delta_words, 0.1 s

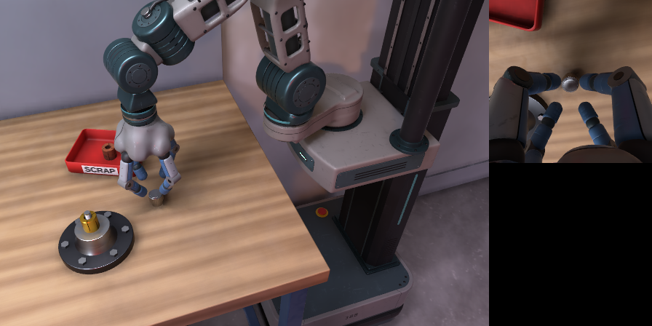R -182 636 630, 0 100 0, 80 0 -60, 42, tips 0 -31 157, 30 0 157, 0 30 157, -31 0 158. Base. Camera 704, 0 68 73, 100 0 0

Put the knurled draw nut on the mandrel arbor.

R down 21 open 1t500500500i500500500m500500500r500500500 B500500500
